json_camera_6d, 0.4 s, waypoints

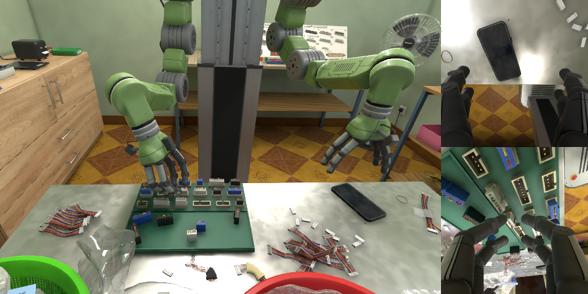R -117 101 637, 35 86 38, 32 -49 81, 20, tips 19 -18 147, 18 18 147, -18 18 147, -18 -18 146. L 364 50 671, -4 86 52, -100 -1 -6, 126, tips 18 74 147, 18 -74 147, -18 -74 147, -18 74 147. Base. Camera 490, 4 -86 -51
{"right": {"position": [-0.117, 0.101, 0.637], "rotation": [-0.883, 0.162, 0.440, 0.315, -0.489, 0.813], "gripper": 0.020, "thumb": [0.019, -0.018, 0.147], "index": [0.018, 0.018, 0.147], "middle": [-0.018, 0.018, 0.147], "ring": [-0.018, -0.018, 0.146]}, "left": {"position": [0.364, 0.050, 0.671], "rotation": [0.049, 0.518, -0.854, -0.998, -0.010, -0.064], "gripper": 0.126, "thumb": [0.018, 0.074, 0.147], "index": [0.018, -0.074, 0.147], "middle": [-0.018, -0.074, 0.147], "ring": [-0.018, 0.074, 0.147]}, "base": [0.000, 0.000, 0.000]}

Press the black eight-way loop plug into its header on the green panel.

{"right": {"position": [-0.164, 0.147, 0.556], "rotation": [-0.603, -0.036, 0.797, 0.766, -0.306, 0.565], "gripper": 0.019, "thumb": [0.019, -0.018, 0.147], "index": [0.018, 0.017, 0.147], "middle": [-0.018, 0.018, 0.146], "ring": [-0.018, -0.018, 0.146]}, "left": {"position": [0.364, 0.050, 0.671], "rotation": [0.049, 0.519, -0.853, -0.998, -0.010, -0.064], "gripper": 0.126, "thumb": [0.018, 0.074, 0.147], "index": [0.018, -0.074, 0.147], "middle": [-0.018, -0.074, 0.147], "ring": [-0.018, 0.074, 0.147]}, "base": [0.000, 0.000, 0.000]}
